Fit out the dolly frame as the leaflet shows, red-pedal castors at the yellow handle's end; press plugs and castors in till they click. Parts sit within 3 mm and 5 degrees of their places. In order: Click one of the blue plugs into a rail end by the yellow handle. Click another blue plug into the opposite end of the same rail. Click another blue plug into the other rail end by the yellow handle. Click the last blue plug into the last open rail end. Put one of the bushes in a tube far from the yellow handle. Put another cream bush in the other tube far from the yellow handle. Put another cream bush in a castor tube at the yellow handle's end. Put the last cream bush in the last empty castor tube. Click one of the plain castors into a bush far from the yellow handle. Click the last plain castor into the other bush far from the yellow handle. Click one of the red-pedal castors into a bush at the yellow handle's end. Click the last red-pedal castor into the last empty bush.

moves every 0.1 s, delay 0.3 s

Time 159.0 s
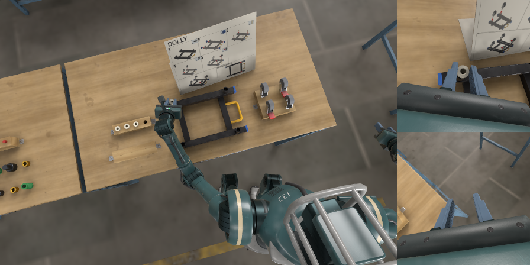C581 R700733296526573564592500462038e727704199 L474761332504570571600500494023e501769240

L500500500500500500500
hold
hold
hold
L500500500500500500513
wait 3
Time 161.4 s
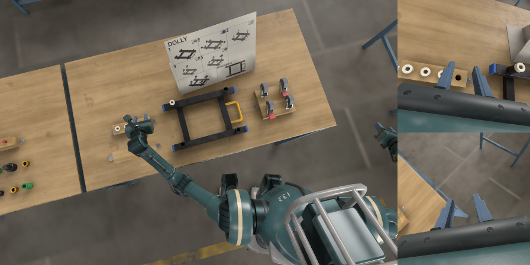C581 R700733296526573564592500462038e727704199 L435760309483572567597499525036e489765231

L497504498
hold
hold
L499511505500500499500
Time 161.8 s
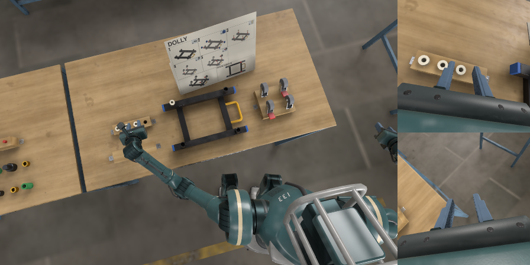C581 R700733296526573564592500462038e727704199 L429766305479573566595500530036e490766230

L498521509
L498523508
L498517505
L499510502
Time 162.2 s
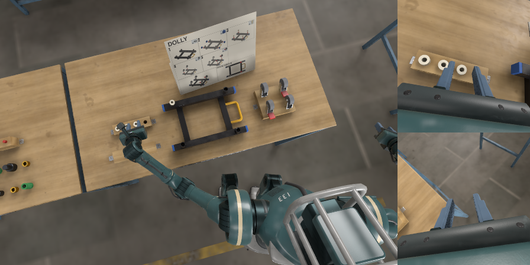C581 R700733296526573564592500462038e727704199 L428769306479573566595500530036e491767230

hold
hold
hold
L500500500500500500464
